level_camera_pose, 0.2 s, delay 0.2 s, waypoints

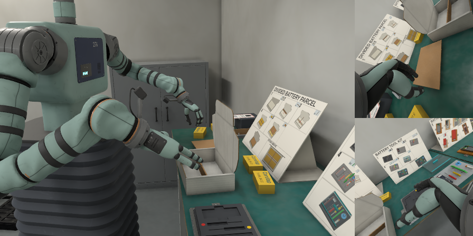R 2 239 631, 42 47 78, 71 37 -60, 81, tips 13 -10 103, 18 89 104, 3 90 105. L 62 358 1296, 7 100 6, -84 2 55, 26, tips 13 -20 104, 18 -59 105, 3 -59 105. Base. Camera 463, -1 25 97, 100 4 0
R501560408542547578571537440081t500500500i500500500m500500500 L516590574507600506416502555026t500500500i500500500m500500500 B500500500

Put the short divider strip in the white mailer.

R500559409542547578571536440081 L515590575507600505416503555026 B489528456
